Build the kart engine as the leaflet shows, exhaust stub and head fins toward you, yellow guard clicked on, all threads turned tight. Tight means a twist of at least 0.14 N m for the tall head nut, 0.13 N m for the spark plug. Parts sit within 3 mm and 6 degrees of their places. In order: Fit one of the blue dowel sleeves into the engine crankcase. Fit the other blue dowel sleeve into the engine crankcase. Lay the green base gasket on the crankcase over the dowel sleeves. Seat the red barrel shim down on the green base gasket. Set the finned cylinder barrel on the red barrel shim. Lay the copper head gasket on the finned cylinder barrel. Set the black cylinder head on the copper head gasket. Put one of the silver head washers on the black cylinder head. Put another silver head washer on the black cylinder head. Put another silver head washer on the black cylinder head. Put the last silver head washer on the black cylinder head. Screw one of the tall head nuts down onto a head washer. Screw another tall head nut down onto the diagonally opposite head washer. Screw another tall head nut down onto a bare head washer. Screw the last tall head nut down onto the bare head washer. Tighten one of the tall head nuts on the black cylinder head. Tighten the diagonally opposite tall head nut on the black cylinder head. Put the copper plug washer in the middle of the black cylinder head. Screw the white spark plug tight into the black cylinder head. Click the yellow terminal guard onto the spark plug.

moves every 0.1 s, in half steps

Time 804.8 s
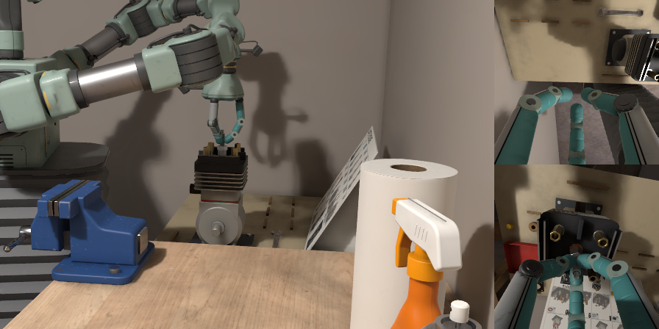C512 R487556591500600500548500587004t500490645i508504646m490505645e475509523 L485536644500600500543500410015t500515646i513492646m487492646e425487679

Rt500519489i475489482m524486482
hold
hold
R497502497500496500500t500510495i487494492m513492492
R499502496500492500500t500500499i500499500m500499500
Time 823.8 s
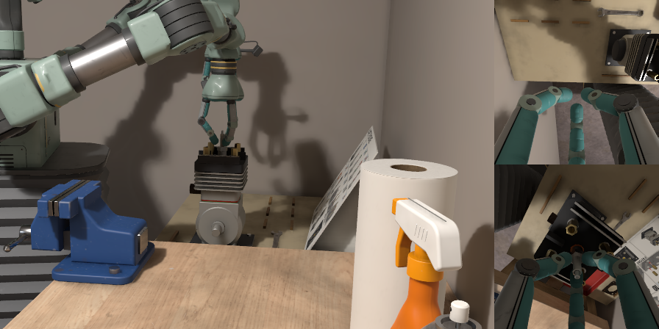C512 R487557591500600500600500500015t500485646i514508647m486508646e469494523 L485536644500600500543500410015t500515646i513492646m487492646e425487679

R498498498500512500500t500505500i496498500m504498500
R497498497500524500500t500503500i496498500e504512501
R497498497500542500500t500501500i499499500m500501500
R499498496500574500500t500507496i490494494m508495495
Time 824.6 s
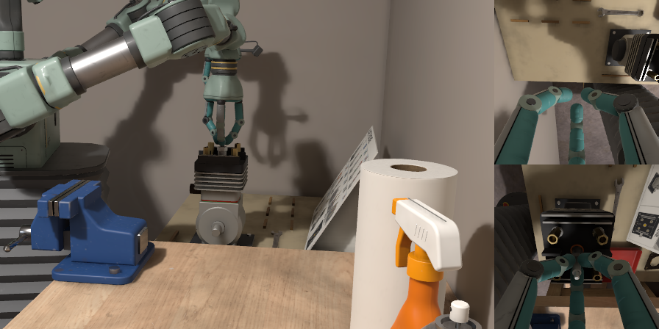C512 R487557591499600500576500435005t500489646i510504646m491506645e470496523 L485536644500600500543500410015t500515646i513492646m487492646e425487679

R497496497500646498500t500513493i483493489m514491491
R497496497500646500500t500514492i481492488m515490490
R499494496502646500500
R499494496500644500500
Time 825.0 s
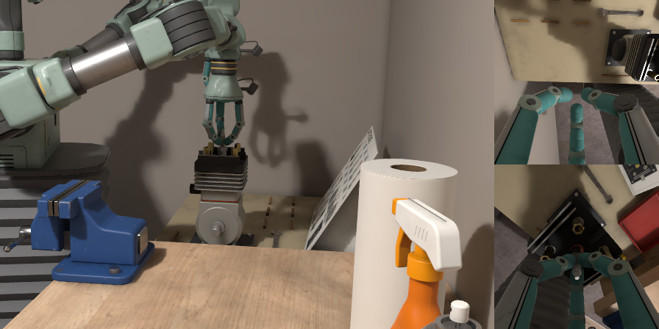C512 R487557591499600500508500400005t500490646i510504646m492506645e470497523 L485536644500600500543500410015t500515646i513492646m487492646e425487679

R499494496500644498500
R497494497500644498500t500515492i480492487m515490489e507516503
R497494497500646498500t500517490i478490485m518488487
R497494497500646500500t500519489i476489483m520487485
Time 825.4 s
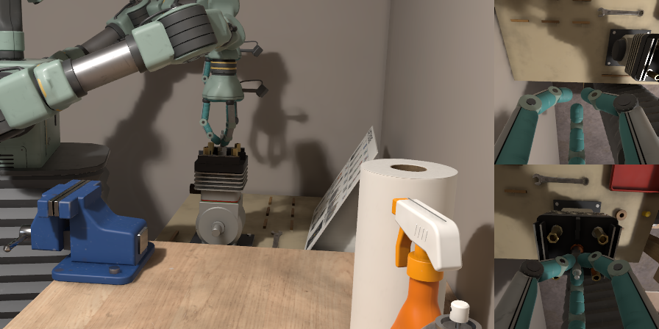C512 R487557591500600500436500423005t500490646i510504646m491505645e471498522 L485536644500600500543500410015t500515646i513492646m487492646e425487679

R497494497500646500500t500516491i478491485m518488487
R497494497500646500500t500514492i481492487m515490489
R497494497500646500500t500516491i479491486m517488488
R497494497500646500500t500514492i480492487m515489489
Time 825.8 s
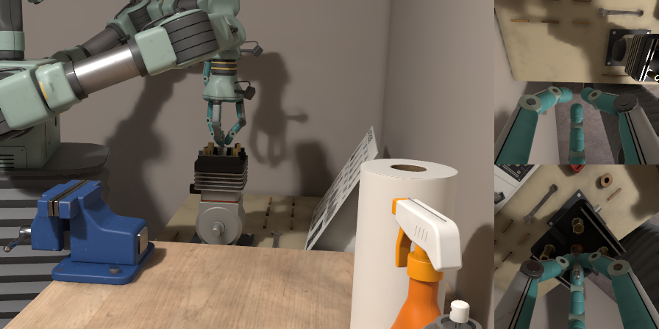C512 R487557591500600500401500490005t500490646i510505646m491506645e472500522 L485536644500600500543500410015t500515646i513492646m487492646e425487679

R497494497500646500500t500512493i482493489m513490491
R497494497500646500500t500513493i481492488m514490490
R497494497500644500500t500512493i482493489m513491491
R497494497500644500500
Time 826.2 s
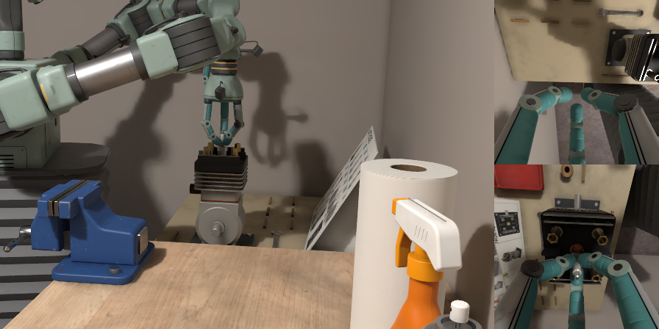C512 R487557591500600500422500563005t500490646i510505646m491506645e473502522 L485536644500600500543500410015t500515646i513492646m487492646e425487679

R497494497500644500500
R497494497500646500500e509524504
R497494497500646500500
R497494497500646500500
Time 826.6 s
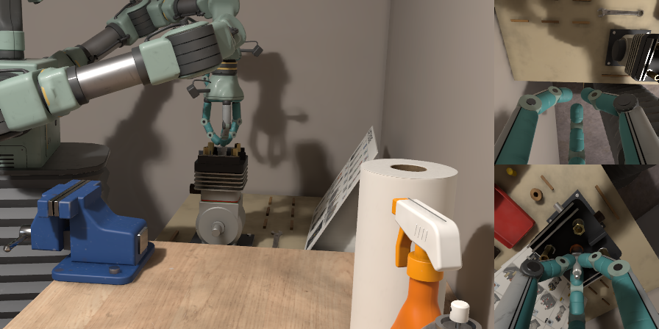C512 R487557591500600500488500599005t500490646i510505646m491506645e474506522 L485536644500600500543500410015t500515646i513492646m487492646e425487679

R498494498500638500500
R498494498500602500500
R498494498500560500500
hold
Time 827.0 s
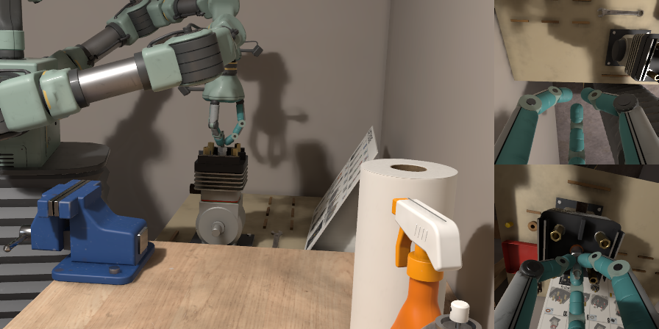C512 R487557591500600500547500588005t500490646i510505646m491506645e475508522 L485536644500600500543500410015t500515646i513492646m487492646e425487679

hold
hold
hold
R497494497500496500500t500506497i490497495m507495496
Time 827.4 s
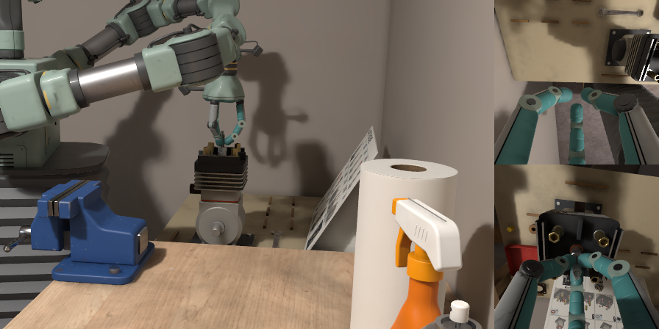C512 R487557591500600500550500587005t500490646i510505646m491506645e475508522 L485536644500600500543500410015t500515646i513492646m487492646e425487679

R497494497500492500500t500501500i499500500m501500500
R497494497500478500500t500499500i501501500m499501500
R498496498500462500500t500497500i502501500m498501500
R498496498500428500500t500496499i503502499m497501499
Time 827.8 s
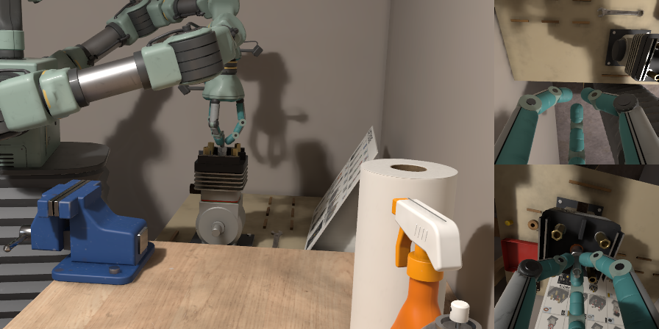C512 R487557591500600500539500592010t500487646i512506647m489507646e475508522 L485536644500600500543500410015t500515646i513492646m487492646e425487679

R498498498500396500500
R497498497500370500500i503502500m498501500
R497498497500360500500t500498501m498501501
R497498497502356500500t500498501m498501501
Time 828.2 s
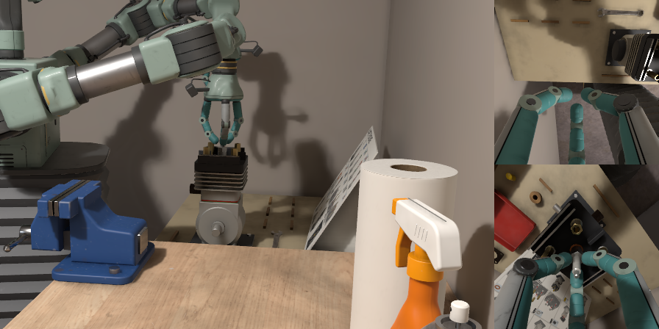C512 R487557591500600500474500597016t500484646i515508646m487508646e474505523 L485536644500600500543500410015t500515646i513492646m487492646e425487679

R497498497502354500500t500498501m498501501
R497498497500354500500
R498498498500354500500
R498498498500354500500
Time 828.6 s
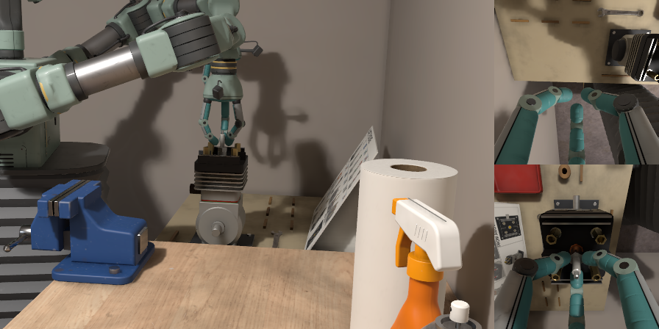C512 R487557591500600500414500550018t500483647i515508646m485509646e473502522 L485536644500600500543500410015t500515646i513492646m487492646e425487679

R498498498500354500500
R499496496502354500500
R497498497502354500500
R497498497500354500500
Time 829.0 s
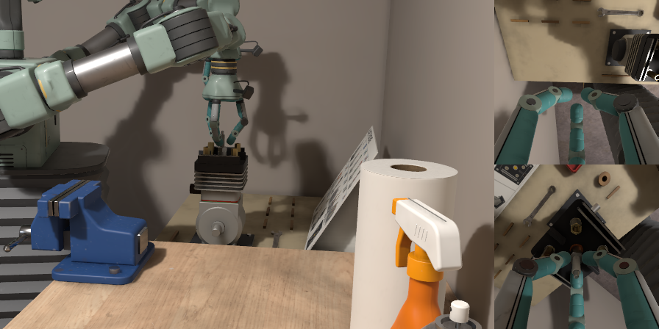C512 R487557591500600500403500475019t500483647i515508646m485509646e472499522 L485536644500600500543500410015t500515646i513492646m487492646e425487679

R498498498500354500500
R498496498500354500500e497498505
R498498498500356500500
R499498496502356500500
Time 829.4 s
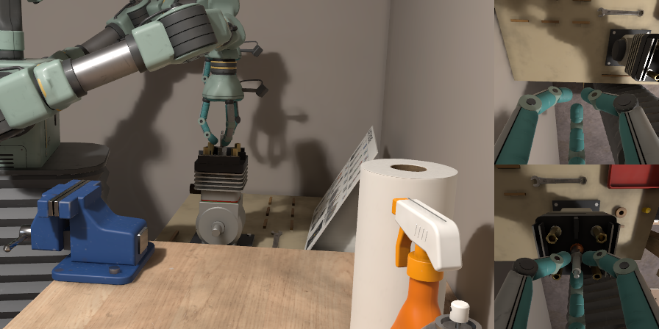C512 R487557591500600500448499414019t500483647i515508646m485509646e471498523 L485536644500600500543500410015t500515646i513492646m487492646e425487679

R499498496502354500500
R499496496500354500500
R497496497500354500500
R498496498500354500500
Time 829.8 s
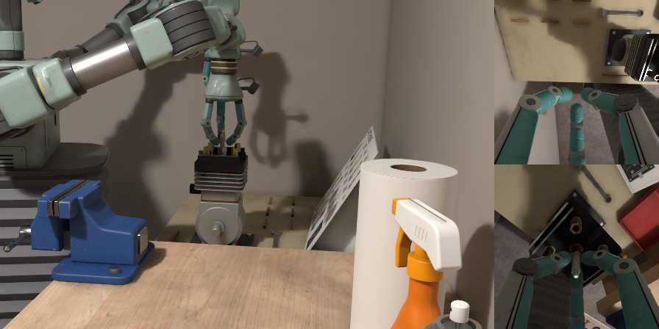C512 R487557591500600500523500403019t500483647i515508646m485509646e470496523 L485536644500600500543500410015t500515646i513492646m487492646e425487679

R498498498500354500500
R498498498500354500500
R497498497500354500500
R497498497500354500500
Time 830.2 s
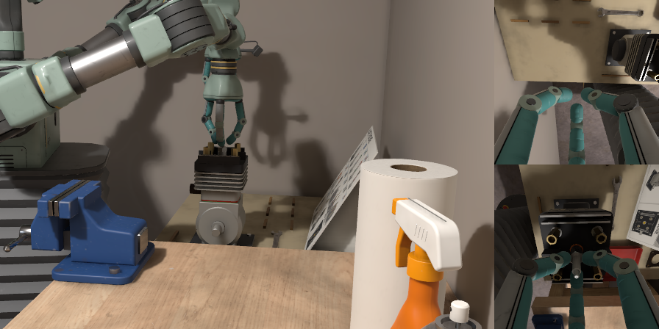C512 R487557591500600500585500447019t500483647i515508646m485509646e470495523 L485536644500600500543500410015t500515646i513492646m487492646e425487679

R497498497500362500500
R498498498500398500500
R498498498500440500500
hold
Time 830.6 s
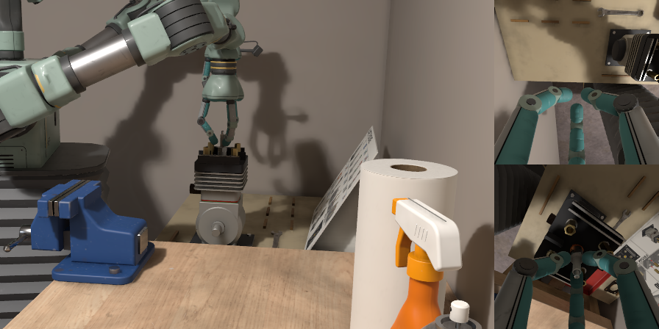C512 R487557591500600500600500498019t500483647i515508646m485509646e469494523 L485536644500600500543500410015t500515646i513492646m487492646e425487679

hold
hold
hold
Rt500505500i496498500m503498500
R497496497500504500500
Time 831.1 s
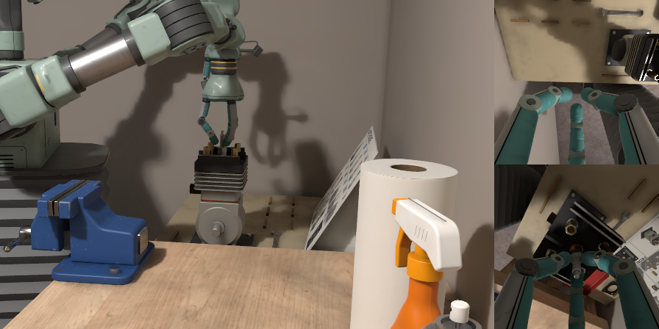C512 R487557591500600500600500500015t500485647i514507646m486508646e469494523 L485536644500600500543500410015t500515646i513492646m487492646e425487679

R497496497500506500500t500505500i496498500m504498500
R497496497502512500500t500504500i496498500m504498500
R498496498502524500500t500501500i499500500m500499500
R498498498502542500500t500508496i490494494m509494495
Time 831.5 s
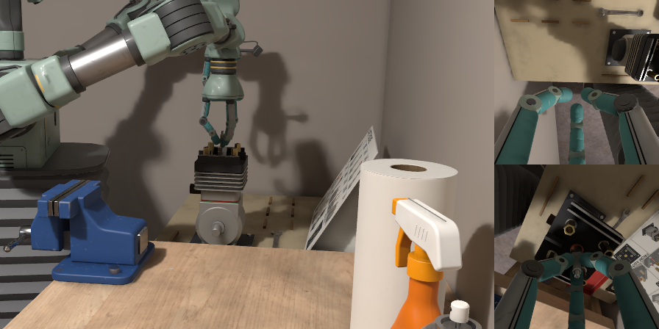C512 R487557591500600500600500492009t500488647i511506647m489506646e469494523 L485536644500600500543500410015t500515646i513492646m487492646e425487679

R498498498500574500500t500514492i483490488m516491489
R497498497500604500500
R497496497500628500500
R497496497500640500500i483492490
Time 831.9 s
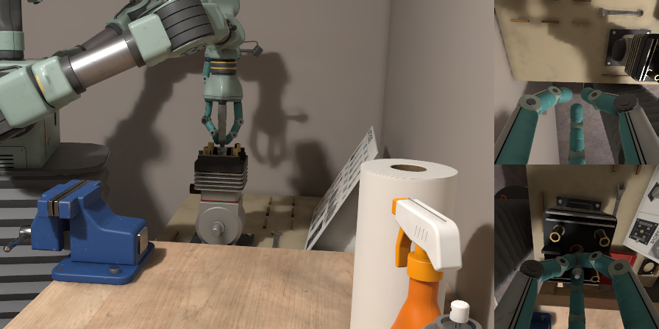C512 R487557591500600500582500442005t500490646i510504645m492506645e469495523 L485536644500600500543500410015t500515646i513492646m487492646e425487679

R498496498500644500500m514491491
R499496496500646500500e509516502
R499496496500644500500
R499496496500646500500
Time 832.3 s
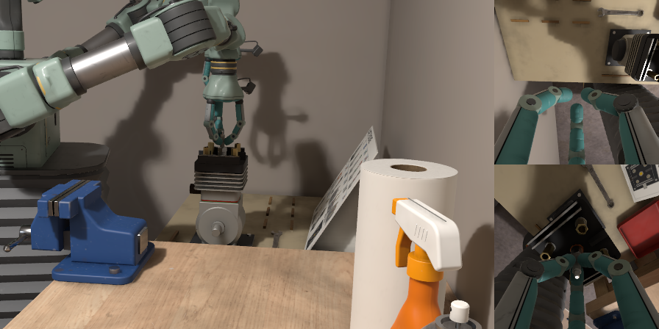C512 R487557591500600500518500402005t500490646i510504646m491506645e470496523 L485536644500600500543500410015t500515646i513492646m487492646e425487679

R497496497500646500500
R497496497500646500500i483493490m513491491
R497496497500646500500
R497496497500644500500
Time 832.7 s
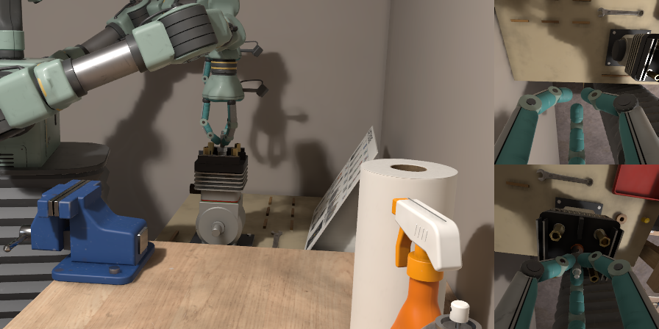C512 R487557591499600500444500417005t500490646i510504646m491505645e471498522 L485536644500600500543500410015t500515646i513492646m487492646e425487679

R497496497500644500500
R497496497500644500500
R497496497500646500500
R497494497500646500500t500513493i482493489m514490491
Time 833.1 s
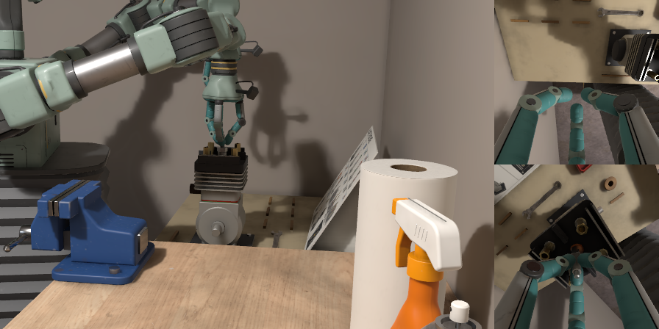C512 R487557591500600500402500480005t500490646i510504645m491505645e472499522 L485536644500600500543500410015t500515646i513492646m487492646e425487679

R497494497500646500500t500512493i483494490m512491492
R497496497500646500500
R497496497500646500500m513491491e507522505
R497494497500646500500
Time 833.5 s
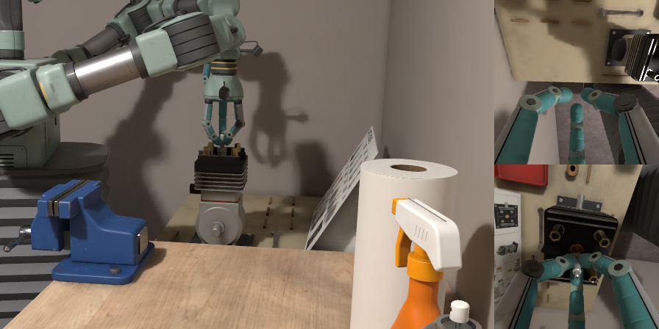C512 R487557591500600500416500555005t500490646i510505646m491505645e472501522 L485536644500600500543500410015t500515646i513492646m487492646e425487679

R497494497500646500500
R497494497500646500500
R497494497500644500500
R498494498500644500500
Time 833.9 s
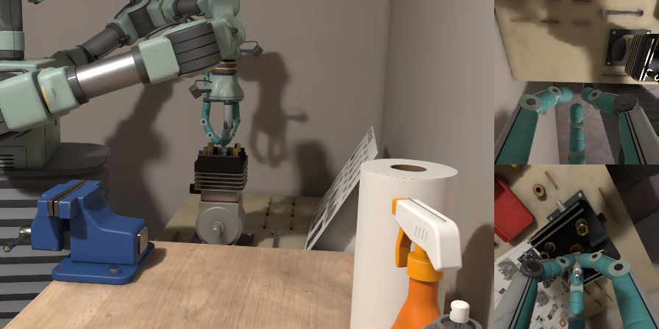C512 R487557591500600500478500598005t500490646i510505646m491506645e473504522 L485536644500600500543500410015t500515646i513492646m487492646e425487679

R498494498500644500500i483493489
R498494498500638500500
R497494497500602500500
R498494498500560500500
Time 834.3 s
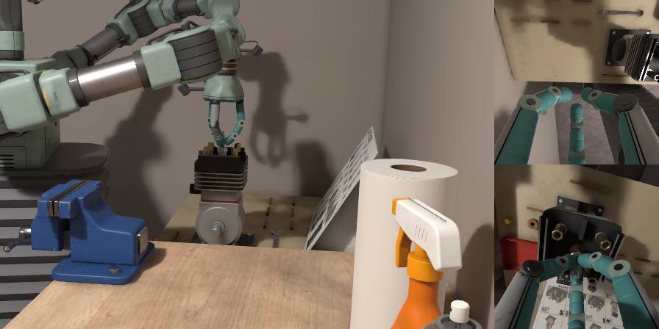C512 R487557591500600500544500590005t500490646i510505646m491505645e474507522 L485536644500600500543500410015t500515646i513492646m487492646e425487679

hold
hold
hold
hold
R497494497500498500500t500506497i491496495m507495496
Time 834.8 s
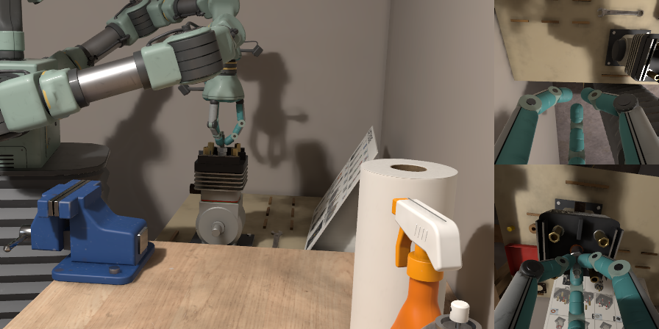C512 R487557591500600500550500587005t500490646i510505645m491505645e474507523 L485536644500600500543500410015t500515646i513492646m487492646e425487679

R497494497500492500500t500501500i499500500m501500500
R497494497500478500500t500499500i501501500m499501500
R497496497502460500500t500498500i502501500m498501500
R498496498502428500500t500496499i503502499m497501499
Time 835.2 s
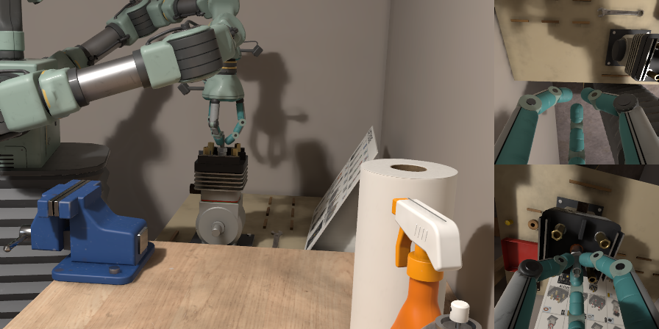C512 R487557591500600500539500592010t500487646i512506646m489507646e474507522 L485536644500600500543500410015t500515646i513492646m487492646e425487679

R497498497500396500500m497501499
R498498498500372500500t500497500m498501500
R498498498500360500500t500498501i502501501m498501501
R498498498500356500500t500498501m498501501
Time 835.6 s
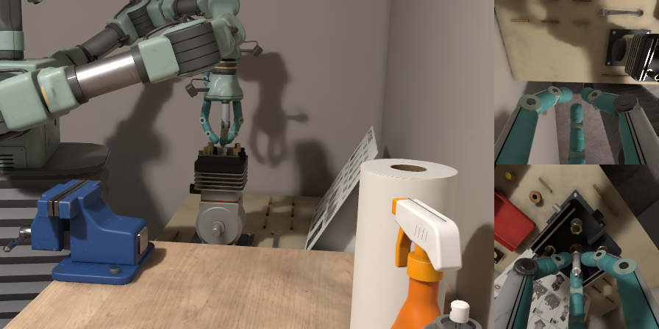C512 R487557591500600500474500597016t500484646i514508646m486508646e473504522 L485536644500600500543500410015t500515646i513492646m487492646e425487679

R497498497500354500500i501501501
R497498497500354500500t500499500
R497498497500354500500i501501500
R498498498502354500500
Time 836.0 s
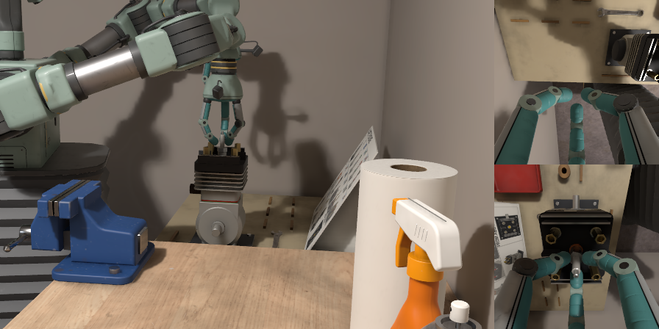C512 R487557591500600500414500550019t500483646i515509646m485508646e472501522 L485536644500600500543500410015t500515646i513492646m487492646e425487679

R500498498502354500500
R498498498502354500500
R497498497500354500500
R497496497500354500500
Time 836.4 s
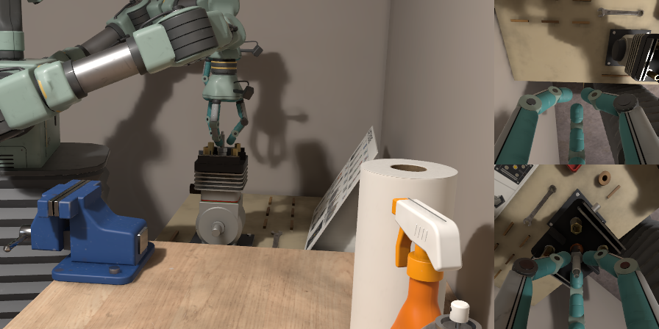C512 R487557591500600500403500475019t500482646i516509646m485508646e471499522 L485536644500600500543500410015t500515646i513492646m487492646e425487679

R497496497500354500500
R497496497500354500500
R500498498502354500500
R498498498502354500500
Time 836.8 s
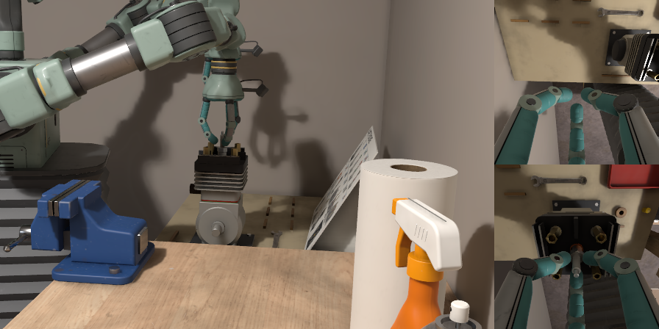C512 R487557591499600500449500414019t500482646i516509646m485508646e470497523 L485536644500600500543500410015t500515646i513492646m487492646e425487679

R497498497502356500500
R497498497502356500500
R497498497500354500500
R497498497500354500500
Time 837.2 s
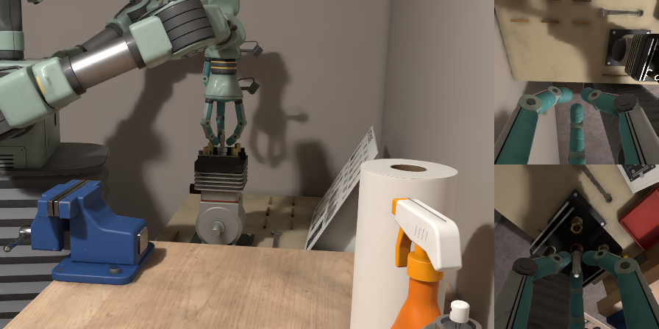C512 R487557591499600500524500403019t500482646i516509646m485508646e470496522 L485536644500600500543500410015t500515646i513492646m487492646e425487679

R498498498500354500500
R500498498502354500500
R498496498502354500500
R498496498502354500500
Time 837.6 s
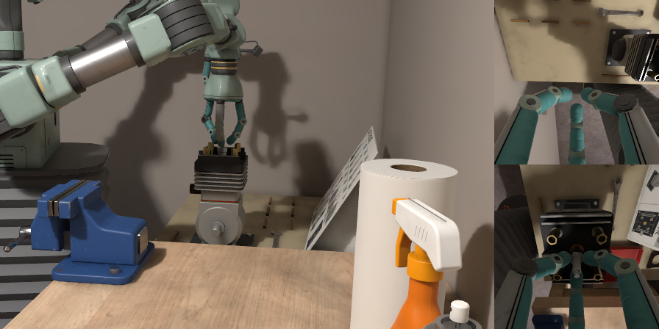C512 R487557591500600500585500448019t500482646i516509646m485508646e469495523 L485536644500600500543500410015t500515646i513492646m487492646e425487679

R497496497500362500500
R497498497500398500500
R497498497500440500500
hold
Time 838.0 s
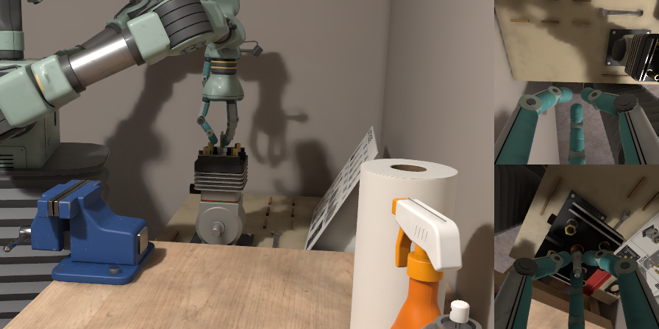C512 R487557591500600500600500498019t500482646i516509646m485508646e469494523 L485536644500600500543500410015t500515646i513492646m487492646e425487679

hold
hold
hold
R500498498t500505500i496498500m503498500
R500498498500502498500
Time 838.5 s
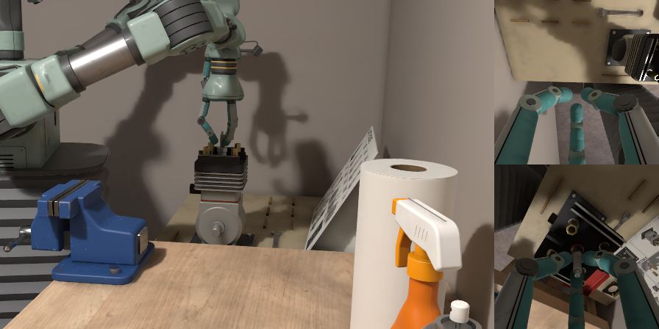C512 R487557591500600500600500500016t500485646i514508646m486508646e469494523 L485536644500600500543500410015t500515646i513492646m487492646e425487679

R500498498500506498500t500505500i496498500m504498500
R498498498500512498500t500504500i496498500m504498500
R498498498500524500500t500501500i498499500m502499500
R498498498502542500500t500506497i493496496m507496496
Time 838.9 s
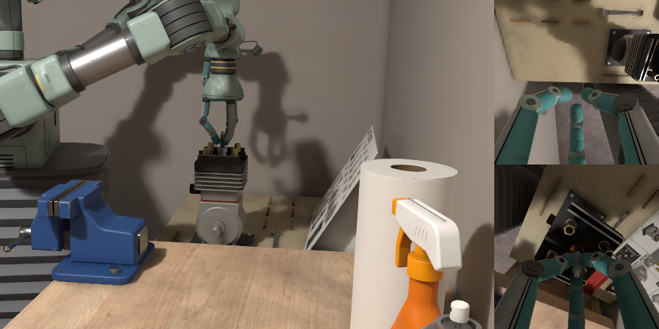C512 R487557591500600500600500492009t500488647i511506647m489506646e469494523 L485536644500600500543500410015t500515646i513492646m487492646e425487679

R498498498502574500500t500513492i484491489m515491489e508514500
R497498497502606500500t500517490i480488485m520488485
R497496497500628500500t500518489i478488484m521488484
R498494498500640500500t500520487i475486480m524486481
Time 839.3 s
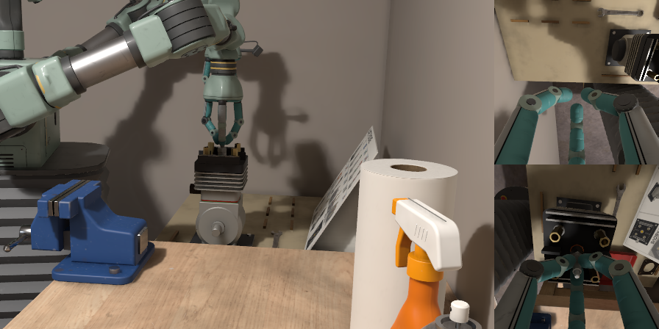C512 R487557591500600500582500442004t500490645i510505645m492505645e470495522 L485536644500600500543500410015t500515646i513492646m487492646e425487679

R500494498500644500500t500521486i474486479m524485480
R500494498500644500500i473485479
R499494496500644500500t500522486i473485478m525484479
R499494496500646500500t500522485i472485477m526484478
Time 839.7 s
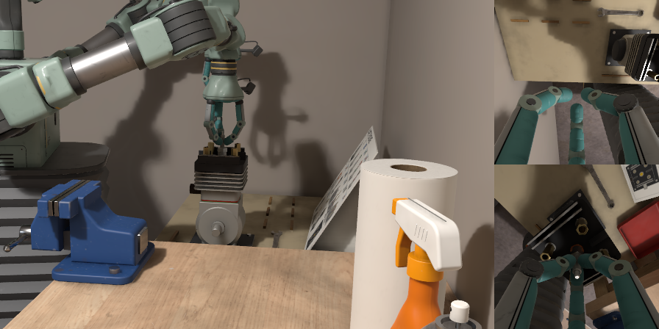C512 R487557591500600500519500402004t500490645i509505645m492505644e470496523 L485536644500600500543500410015t500515646i513492646m487492646e425487679

R499494496500646500500
R497494497500646500500
R497494497500646498500
R497494497500646498500
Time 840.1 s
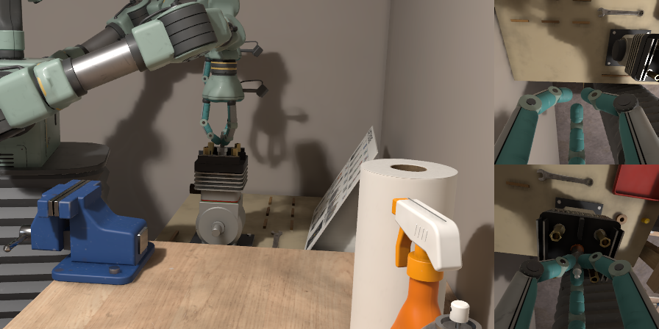C512 R487557591500600500444500417004t500490645i509505645m492505644e471497522 L485536644500600500543500410015t500515646i513492646m487492646e425487679

R497494497500646500500
R497494497500646500500e507518503
R497494497500646500500
R497494497500646500500m526483477
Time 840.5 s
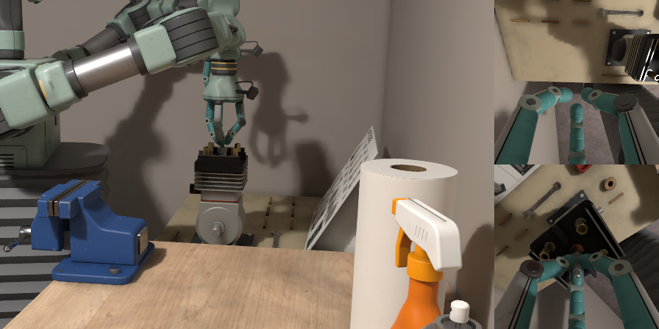C512 R487557591500600500402500480004t500491645i509505645m492505644e472499522 L485536644500600500543500410015t500515646i513492646m487492646e425487679

R497494497500644500500
R497494497500644500500
R497494497500644500500
R497494497500646500500
